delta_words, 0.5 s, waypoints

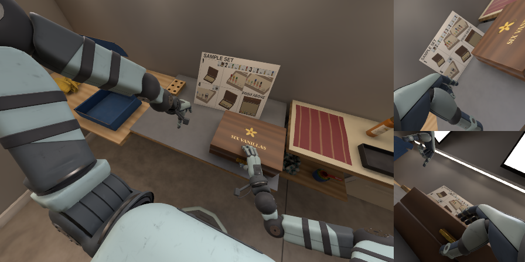R 206 574 264, -17 64 75, 11 -74 66, 67, tips 13 0 105, 18 79 105, 4 80 105, -10 80 102. L -51 459 388, -1 100 0, -47 -1 -88, 61, tips 12 11 103, 13 -89 104, 5 -36 62, -8 -34 55. Base. Head 24 55. Camera 649, 0 82 57, 100 0 0

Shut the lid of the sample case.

R down 2 away 2 tipaway 0 close 1t499500500i500500501m500500500r500500500 L right 0 tipaway 0t500500501i500500500m500500500r500500500 B500500500 E499500
